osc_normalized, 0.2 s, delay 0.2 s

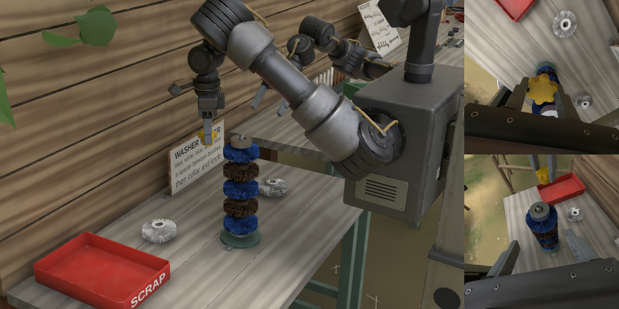R 465 -38 370, 7 76 -64, 100 -9 0, 80. L 520 171 343, 0 0 -100, 62 -78 0, 44. Camera -326 1299 914, 51 -76 -41, -83 -56 0

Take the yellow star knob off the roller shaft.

[0.000, 0.000, 0.000, 0.000, 0.000, 0.000, -0.45, 0.027, 0.062, -0.264, 0.008, -0.009, -0.580, 0.38]
